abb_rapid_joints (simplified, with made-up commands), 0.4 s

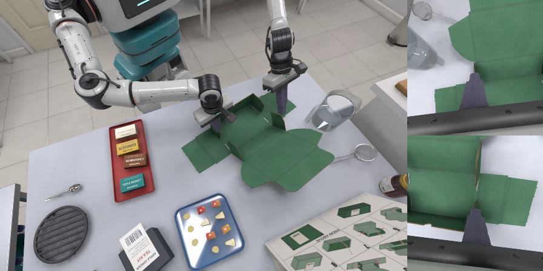R joints 79 19 -86 72 -96 81 63, 541 -61 837, 2 13 -99, -18 -97 -13, 0. L joints 97 24 -113 68 -93 54 41, 675 158 879, 42 -6 -91, -13 -99 0, 0. Torso joints 340. Base. Camera 800 -338 1496, -36 29 -88, 68 73 -4
T_ROB_R: MoveAbsJ [79.4,18.9,-86.2,72.3,-95.7,80.8,63.5], v10, fine, tool0;
T_ROB_R: g_MoveTo 0.0;
T_ROB_L: MoveAbsJ [97.0,23.7,-113.2,68.3,-92.5,54.0,41.0], v10, fine, tool0;
T_ROB_L: g_MoveTo 0.0;
Set_torso [339.5];
Set_base [0.0,0.0,0.0];

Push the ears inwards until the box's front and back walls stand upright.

T_ROB_R: MoveAbsJ [78.4,18.6,-87.0,71.8,-96.9,79.6,63.8], v20, fine, tool0;
T_ROB_L: MoveAbsJ [90.3,14.7,-111.3,48.4,-87.4,53.0,29.3], v200, fine, tool0;
Set_torso [338.2];
Set_base [-0.2,0.0,0.0];
